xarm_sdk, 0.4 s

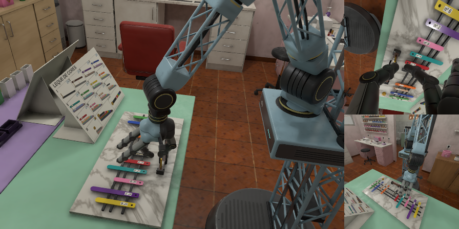R 557 221 115, 5 -16 -99, 95 30 0, 12, tips 0 -19 176, 30 124 157, 0 16 178, -30 124 157. Camera 421 944 778, 10 -82 -56, -99 -15 5
arm.set_servo_cartesian([557.1, 221.0, 115.1, 179.9, 9.6, 107.5])
arm.set_gripper_position(65)
arm.move_thumb(0.0, -18.8, 176.1)
arm.move_index(30.3, 124.3, 157.2)
arm.move_middle(0.0, 16.1, 178.0)
arm.move_ring(-30.3, 124.2, 157.3)

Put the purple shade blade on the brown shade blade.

arm.set_servo_cartesian([588.8, 282.7, 115.4, 179.7, 5.2, 142.2])
arm.set_gripper_position(66)
arm.move_thumb(0.0, -18.5, 176.0)
arm.move_index(30.3, 124.6, 156.9)
arm.move_middle(0.0, 15.8, 177.9)
arm.move_ring(-30.3, 124.5, 157.0)
